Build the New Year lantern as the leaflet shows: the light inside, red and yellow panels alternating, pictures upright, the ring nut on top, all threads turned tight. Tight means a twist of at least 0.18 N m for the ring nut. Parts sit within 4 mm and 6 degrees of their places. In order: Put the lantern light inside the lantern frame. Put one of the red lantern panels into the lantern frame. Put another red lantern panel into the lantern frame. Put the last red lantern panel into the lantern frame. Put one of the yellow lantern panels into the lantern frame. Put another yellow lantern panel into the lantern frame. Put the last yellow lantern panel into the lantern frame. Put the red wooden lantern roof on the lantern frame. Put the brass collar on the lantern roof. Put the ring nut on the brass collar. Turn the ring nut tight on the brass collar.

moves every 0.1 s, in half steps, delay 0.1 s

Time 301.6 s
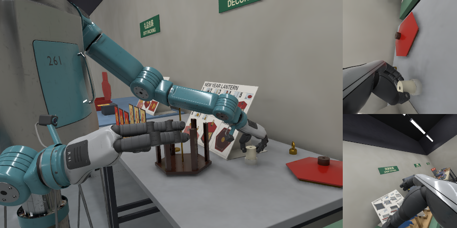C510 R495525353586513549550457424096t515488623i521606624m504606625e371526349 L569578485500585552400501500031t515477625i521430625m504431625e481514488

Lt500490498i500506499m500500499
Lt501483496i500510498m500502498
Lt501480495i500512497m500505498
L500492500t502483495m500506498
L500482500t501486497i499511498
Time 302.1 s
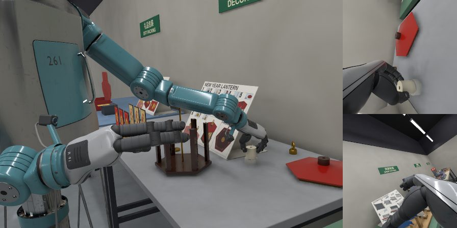C510 R495525353586513549550457424096t515488623i521606624m504606625e371526349 L569578485500585552400501500028t515474624i522431625m504431625e481514488

L500476500t501490498i499508498m500505499
L500476500e504494514
L500484500
Lt501488497m500504499
hold
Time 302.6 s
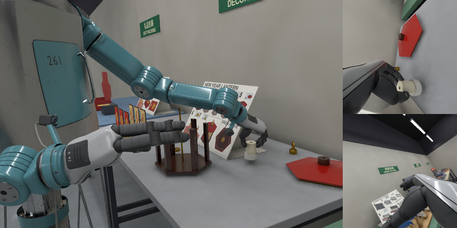C510 R495525353586513549550457424096t515488623i521606624m504606625e371526349 L569573485500585552400501500028t515475624i521432625m504432625e481513491

hold
L500480498
L500456498500504502500
L498426498498512504500
L494406498498520506500
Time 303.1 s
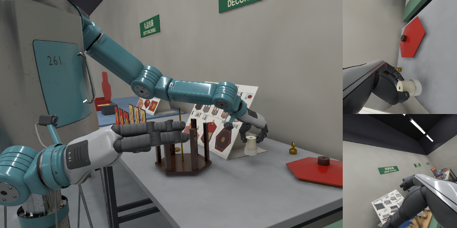C510 R495525353586513549550457424096t515488623i521606624m504606625e371526349 L569564485501585552400499504028t515474624i521432625m504432625e480513496

L490394496498526506500i499508498
L488388496496530506500t501486496i499510497m501505498
L482388494496532508500t501484496i499511497
L478388492496534508500t501483495m501506498e505464552
L472390491496536506500e505462552
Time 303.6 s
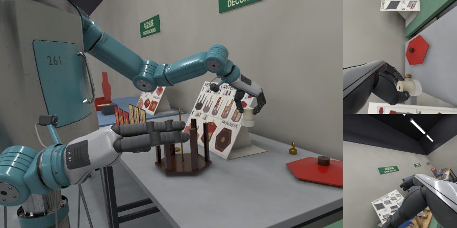C510 R495525354586513549550457424096t515488623i521606624m504606625e371526349 L565539483509587549404495527027t515474624i521432625m504432625e480509507

L466392491496538504500m500505498
L460398491496538504500
L454402489494538504500
L448410489494538502500
L442418491494538500500
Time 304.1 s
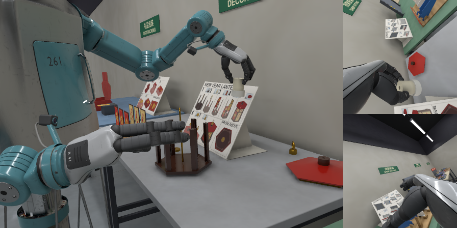C510 R495525353586513549550457424096t515488623i521606624m504606625e371527349 L554510480524589539421495561027t515474624i521432625m504432625e479498521

L432428495496538500500
L424440497496540500500
L418456502496540500500
L414472504496538500500
L412494510496538500500
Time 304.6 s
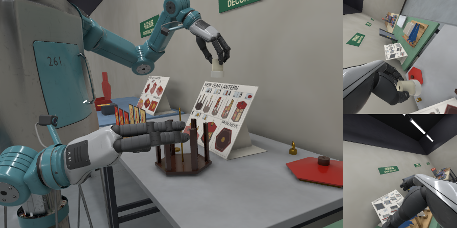C510 R495525353586513549550457424096t515488623i521606624m504606625e371527349 L537497479535590527444497583027t515474624i521432625m504432625e474494531

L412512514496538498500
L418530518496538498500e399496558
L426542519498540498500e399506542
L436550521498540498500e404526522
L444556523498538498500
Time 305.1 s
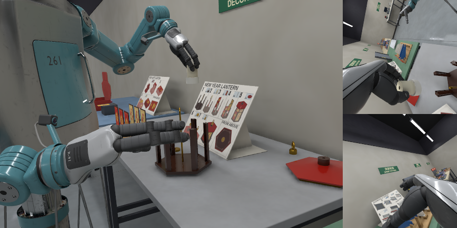C510 R495525354586513549550457424096t515488623i521606624m504606625e371526349 L517503483545589511476500597027t515474624i521432625m504432625e451493545

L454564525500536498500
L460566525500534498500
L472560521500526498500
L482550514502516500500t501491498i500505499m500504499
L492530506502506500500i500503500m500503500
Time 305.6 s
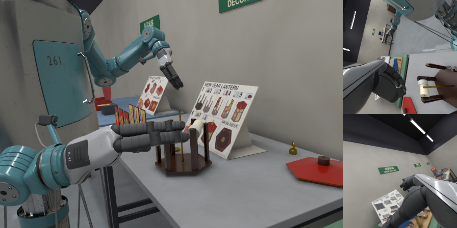C510 R495525354586513549550457424096t515488623i521606624m504606625e371526349 L507518488548588496505502600004t516459620i520442622m504436623e432504543

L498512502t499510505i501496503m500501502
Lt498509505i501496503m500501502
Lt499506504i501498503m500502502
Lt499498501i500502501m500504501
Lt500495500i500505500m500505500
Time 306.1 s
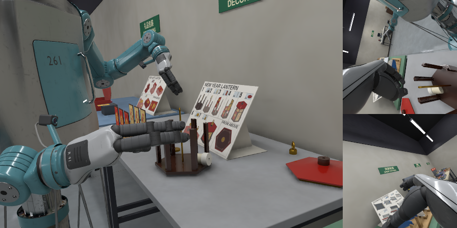C510 R495525354586513549550457424096t515488623i521606624m504606625e371526349 L506521488548588496506501600011t515465625i521440626m504439625e429506543

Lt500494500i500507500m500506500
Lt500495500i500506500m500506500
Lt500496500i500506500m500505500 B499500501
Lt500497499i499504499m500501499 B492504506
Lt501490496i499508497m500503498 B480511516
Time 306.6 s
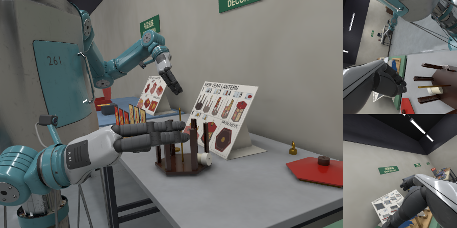C510 R495525354586513549550458424096t515488623i521606624m504606625e371526349 L506521489548588497505501600000t515459625i522447626m504447626e429506543

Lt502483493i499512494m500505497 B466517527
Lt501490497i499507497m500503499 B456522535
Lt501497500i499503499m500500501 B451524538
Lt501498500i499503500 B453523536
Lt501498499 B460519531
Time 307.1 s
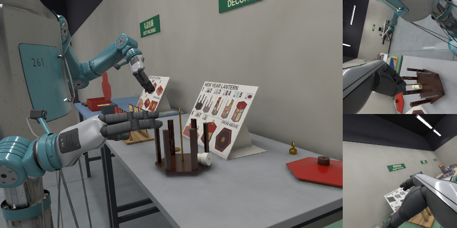C510 R482525377580513559558457431096t515488623i521606624m504606625e361526357 L477521513548588502494501600000t514457624i521448626m504448625e399506556

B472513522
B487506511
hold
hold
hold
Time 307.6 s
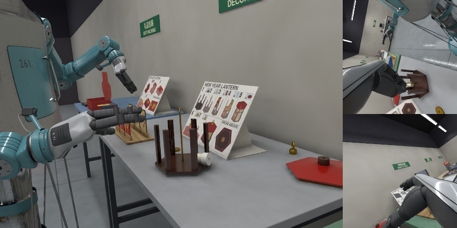C510 R476526387576513563562458434096t515488623i521606624m504606625e354526362 L464521522548588505488501599000t514458624i521448626m504448625e378506562

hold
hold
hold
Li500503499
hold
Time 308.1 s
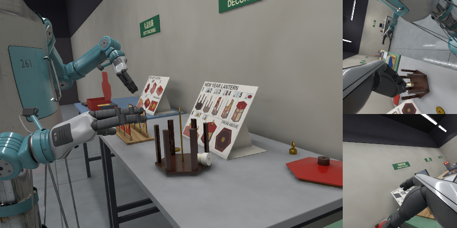C510 R476525387576513563562457434096t515488623i521606624m504606625e354526362 L463521522548588505488501599000t514458624i521448626m504448625e379506562

hold
hold
Li500501499
Lt500506501i501491502m501504495
Lt499523503i500477503m501512481
Lt498535503i496456500m502512463
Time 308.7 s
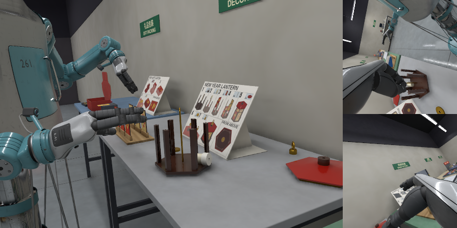C510 R476525387576513563562457434096t515488623i521606624m504606625e354526362 L463521522548588505488501599000t514458624i522447626m504449624e379506562

Lt501541500i494455496m501506460
Lt502533497i495469495m501497469
Lt502524496i496484496
hold
Li499498499m500499498
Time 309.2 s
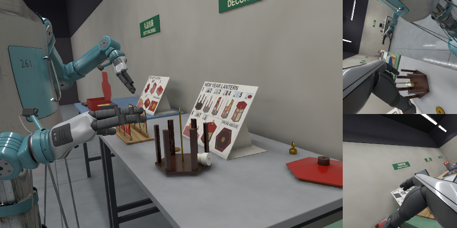C510 R476525387576513563562457434096t515488623i521606624m504606625e354526362 L463521522548588505488501599064t515506625i517396624m506458576e379506562

hold
hold
hold
hold
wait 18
L510490496500494502500t500493501i500510502
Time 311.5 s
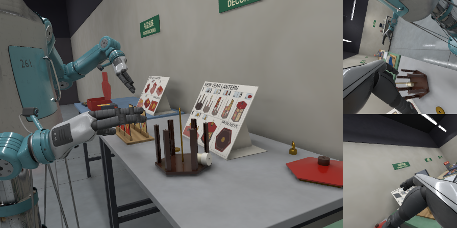C510 R476525387576513563562457434096t515488623i521606624m504606625e354526362 L463521522548588505488501599071t515512623i516394623m506456575e379506562

L520482492498486502500t500488501i500516502
L530486485496476504500t500485501i500518502
L538496481496468506500t500487500i500514500
L540502479494462508500t500488500i500512500
L540504479492462508500t500487500i500510500
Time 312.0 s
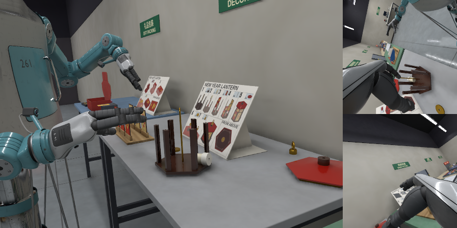C510 R476525387576513563562457434096t515488623i521606624m504606625e354526362 L471519519541590512466503594043t515494624i516416625m506456575e387503564

L540508477492462508500t500495500i500503500
L540510475492462508500t500490499i500508499m500500497
L538510475492462508500t500498500i500502500m500500499e551530471
L538510475490462508500t500497500m500500501
L538510475490462508500t500497500i500503500m500500501
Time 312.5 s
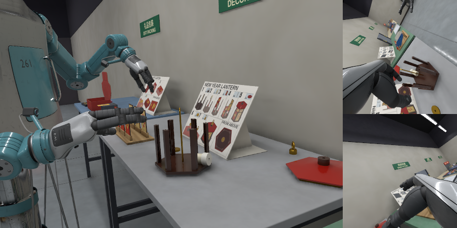C510 R476525387576513563562457434096t515488623i521606624m504606625e354526362 L479521513530594518439504579029t515484624i516424625m506456573e397507561

L538510475490462508500t500490499i500511499m500500498
L540512473490462506500t500499500i500499500m501500500
L540512473490462506500m500500501
L538512473490462506500
L538512473490462506500
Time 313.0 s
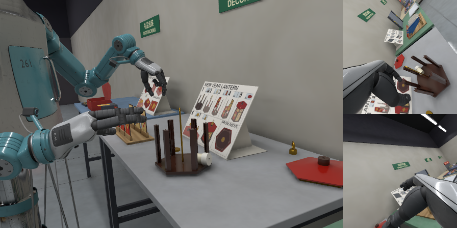C510 R476525387576513563562457434096t515488623i521606624m504606625e354526362 L489524507516597517415505553026t515481624i516425625m506457574e411514550

L536512473490462506500
L536512475492462506500t500501500
L536512475492462506500
L536512475492460504500i499500500
L534512475492460504500
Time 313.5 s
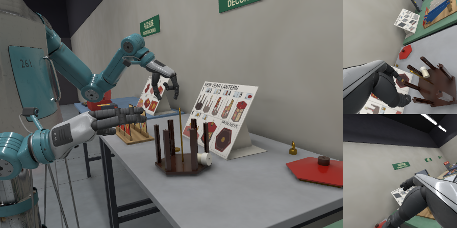C510 R476525387576513563562457434096t515488623i521606624m504606625e354526362 L498528500505599512402502520028t515483624i516423625m506457574e422519536

L532512477492462504500
L530512477492462502500
L528512479492462502500
L528512479492462500500
L526512480494460500500
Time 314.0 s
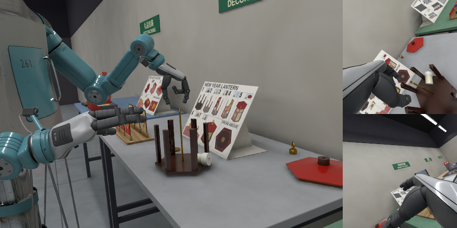C510 R476525387576513563562457434096t515488623i521606624m504606625e354526362 L506531493498600505401499484028t515483624i515423625m506457574e430520523

L526514480494460500500
L524514482494460500500e526486476
L522514484494462500500e528478491
L522514486494460498500e528474497
L520518484494460496500e524480488
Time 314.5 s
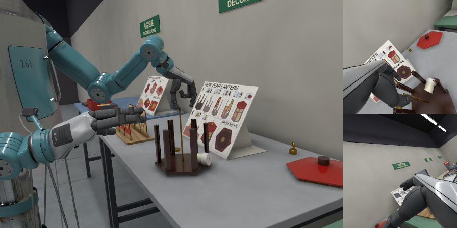C510 R476525387576513563562457434096t515488623i521606624m504606625e354526362 L512535488497600498415497447028t515483624i515423625m506457574e438516514

L520518486494460496500e520488474
L518520488494462496500
L514522488496462496500
L510526490496462496500
L508528492498462494500
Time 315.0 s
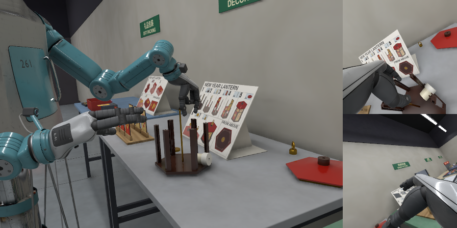C510 R476525387576513563562457434096t515488623i521606624m504606625e354527362 L516540484502600493436496423028t515483624i515423625m506457574e441514507

L506530494498470496500
L504528496500480496500
L502518498500490498500
hold
hold
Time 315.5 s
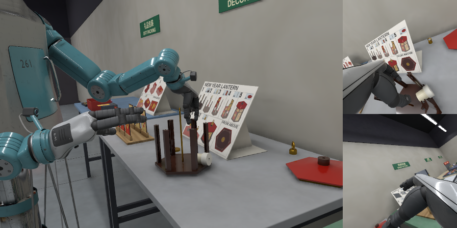C510 R476525387576513563562457434096t515488623i521606624m504606625e354527362 L518546483506600493452497412028t515483624i515423625m506457574e441514500

hold
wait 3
L500514500
L502528500
L502540500
L502546498
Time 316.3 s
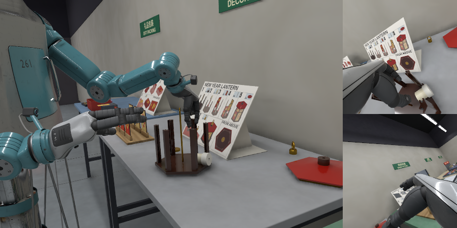C510 R476525387576513563562457434096t515488623i521606624m504606625e354527362 L518550483506600493452497412028t515483624i515423625m506457574e440515500

L502552496
L502552496
L502552498
L500552498
L500552498
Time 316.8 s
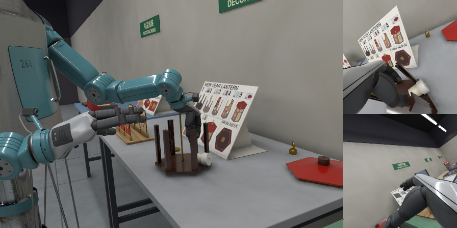C510 R476525387576513563562457434096t515488623i521606624m504606625e354527362 L518563483506600493452497412028t515483624i515423625m506457574e438517498

L500550500
L500548502
L500546502
L500538502e504494500
L502530502e508492504
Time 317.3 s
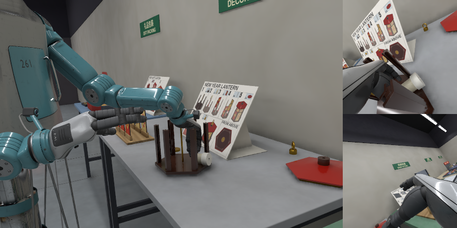C510 R476525387576513563562457434096t515488623i521606624m504606625e354527362 L518576483505600493452496412028t515483624i515423625m506457574e437517495

L504524504e508492504
L502522504e506494500
L502512504
L500504502
hold
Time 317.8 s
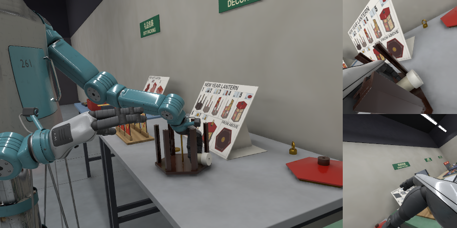C510 R476525387576513563562457434096t515488623i521606624m504606625e354526362 L519581484506600493452497412028t515483624i515423625m506457574e439515496

Lt500497500i500503500
Lt500495500i500505500
hold
Lt500496500i500505500
Lt500496500i500505500
Li500505500
Lt500496500i500505500
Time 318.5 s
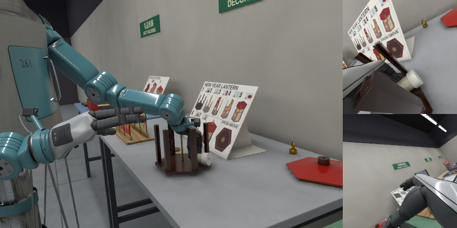C510 R476525387576513563562457434096t515488623i521606624m504606625e354526362 L519581484506600493452497412020t515478624i515429625m506457574e439516496

Lt500499500i500501500
Lt500495499i501506499m500500499
Lt501490497i502511497m500500497
Lt501487497i502513497
L498490498m500500497
L496480494i501513497m500500497
L496474494m500500497
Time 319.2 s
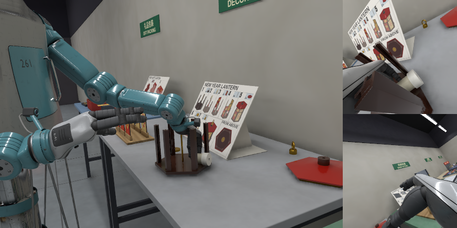C510 R476525387576513563562457434096t515488623i521606624m504606625e354526362 L519581483506600493452497412016t516475624i516432625m506456571e439516496

L496470496t501487497m500500497
L498460498
L500450498m500500497
L500444496
L500444496
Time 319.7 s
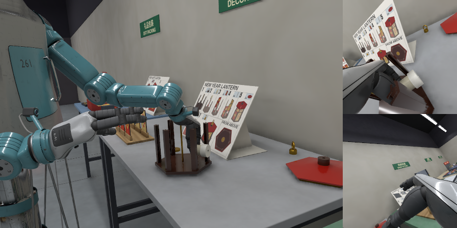C510 R476525387576513563562457434096t515488623i521606624m504606625e354526362 L518570482506600493452497412016t516475624i515432625m506456567e438517499

L500444498m500500497
L498444498
L498444498
L498442498m500499499e512488510
L498442498e514486510
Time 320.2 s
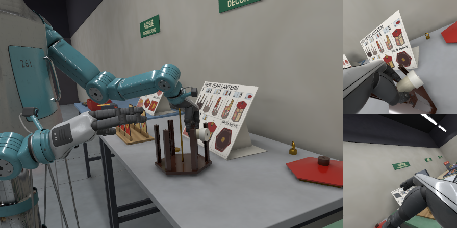C510 R476525387576513563562457434096t515488623i521606624m504606625e354526362 L518555482506600493452497412016t516475624i515432625m506456563e440515501

L498444500e514486506
L500448500e512486504
L500456500
L500474500
hold
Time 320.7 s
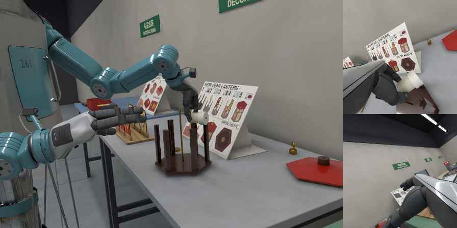C510 R476525387576513563562457434096t515488623i521606624m504606625e354526362 L517543481506600493452497412017t516475624i515432625m506455563e443512502

hold
L500500500
hold
L506490504
L512476512500504498500
L519460530500514498500
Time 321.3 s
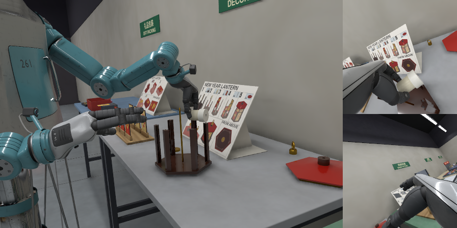C510 R476525387576513563562457434096t515488623i521606624m504606625e354526362 L518541482506600493452497412017t516475624i515432625m506455563e444511502

L519448552500524496500
L505444572500532494500
L480452582502536494500
L452466585502536494500e450516607
L429482577502536496500
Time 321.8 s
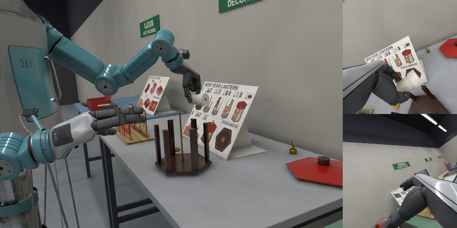C510 R476525387576513563562457434096t515488623i521606624m504606625e354526362 L519529496508599492434499425017t516475624i515432625m506455563e442510517

L415500568502532496500
L407520556500528498500
L405536544500524500500
L407550536500522500500
L415564528498520500500
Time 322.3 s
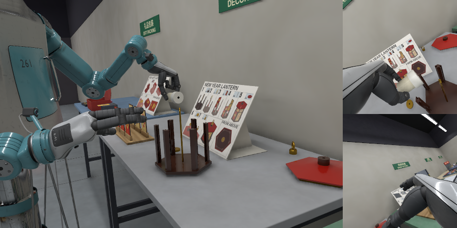C510 R476525387576513563562457434096t515488623i521606624m504606625e354526362 L498530513509599491416503446017t516475624i515432625m506455563e419516542

L422578519498516500500
L434590511498514502500
L448598505498512502500e418496522
L462604503496512502500
L472608499496510502500
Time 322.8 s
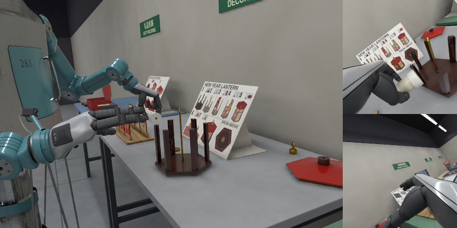C510 R476525387576513563562457434096t515488623i521606624m504606625e354527362 L478553517508599488408502460017t516475624i515432625m506455563e389517553

L480608498496508502500
L488608498496508502500
L494594498
L498570500
L498548500
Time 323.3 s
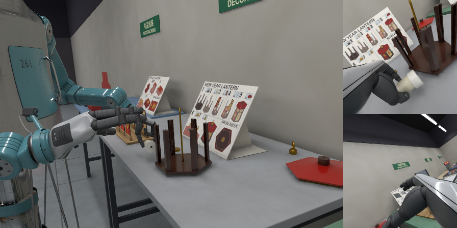C510 R476525387576513563562457434096t515488623i521606624m504606625e354527362 L475578517505599485406500466017t516475624i515432625m506455563e384521549

L498532500500500500500
L500518498t500494499i501507499
L500508500t499500500i500501500
Lt500501500i500499500
Lt500502500i500498500
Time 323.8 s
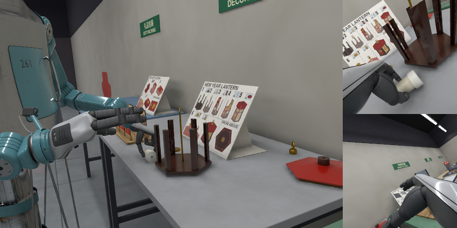C510 R476525387576513563562457434096t515488623i521606624m504606625e354527362 L474586517505599485406499466018t515476624i515431626m506455563e383523546

Lt500502500i500498500
Lt500503500i500498500
Lt500508500i500492500m500501504
Lt500509500i500490500m500500506
Lm500500506
Lt500504500m500500506
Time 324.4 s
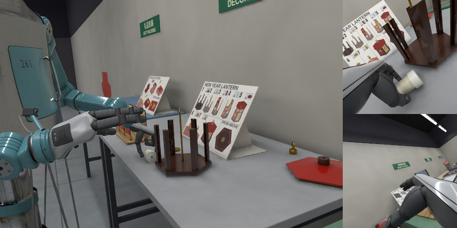C510 R476525387576513563562457434096t515488623i521606624m504606625e354527362 L474586517505599485406499466029t515483624i515423626m506456566e383523546

Lm500500505
Lt500501500m500501504
L502494500m500500503
L500482500
L500472500
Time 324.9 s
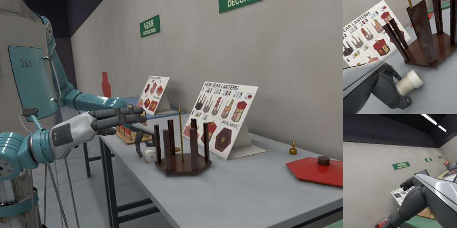C510 R476525387576513563562457434096t515488623i521606624m504606625e354527362 L474585517505599485406499466035t515487624i515419626m506457573e383523546

L500466500e504486518
L500464500
L500466500
L500476500
hold
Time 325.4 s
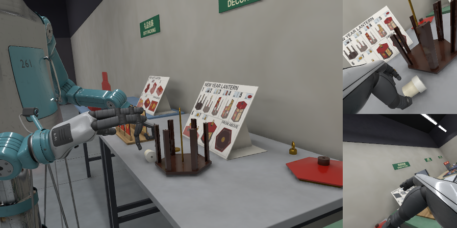C510 R476525387576513563562457434096t515488623i521606624m504606625e354527362 L474577517505599485406500466035t515487624i515419626m506456574e384520550

hold
hold
Lt500501500i500498500
Lt500506501i501492501m499499511
Lt500515501i503485501m498490532
Lt500521499i505479498m498462547
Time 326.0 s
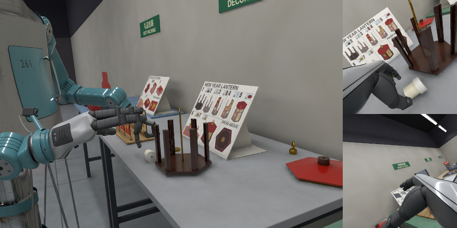C510 R476525387576513563562457434096t515488623i521606624m504606625e354527362 L474576517505599485406499466045t515493625i516411627m506456586e384520550

Lt500519498i505484498m499441539
Li504490498m500454521
Lm500472503
Lm500487500
Lm500492499
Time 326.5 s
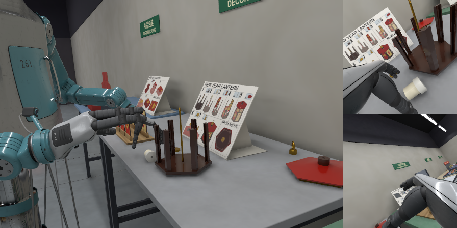C510 R476525387576513563562457434096t515488623i521606624m504606625e354527362 L474576517505599485406499466096t515512623i521395624m504400626e384520550

L500496502496502500500t500495501i500505501m500508500
L504488504490504500500t500490501i500511501
L508482508482508500500t500486501i500512501m500512500
L512478514472510499500t500487500i500511500m500511500
L514476518464510499500t500488500i500511500m500510500
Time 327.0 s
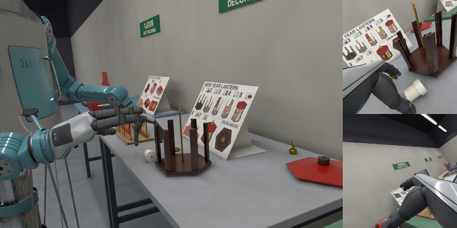C510 R476525387576513563562457434096t515488623i521606624m504606625e354527362 L475573517504597475405496471079t515501624i521406626m504407625e385517553

L516476520462508499500t500494500i500504500m500505500
L516478520460506497500t500495500i500504500m500503500
L512484520460504495500t500496500i500501500
L502498516460502491500t500493500i500504500m500502500
L488516508460498489500t500499500i500499500m500501500e488492506
